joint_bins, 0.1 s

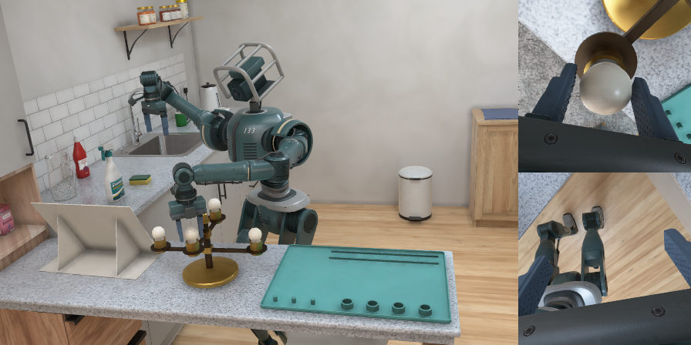R joints 154 56 -115 109 -48 107 -128, 330 -261 437, 0 0 -100, 0 -100 0, 110. L joints 92 35 -85 66 -91 96 -84, 582 252 213, 0 -1 -100, -91 42 0, 53. Torso joints 430. Base. Camera 1453 1556 920, -64 -70 -32, -72 69 -9

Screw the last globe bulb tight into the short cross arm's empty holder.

128 128 128 128 128 128 128 255 128 128 128 128 127 129 173 124 128 128 128 128
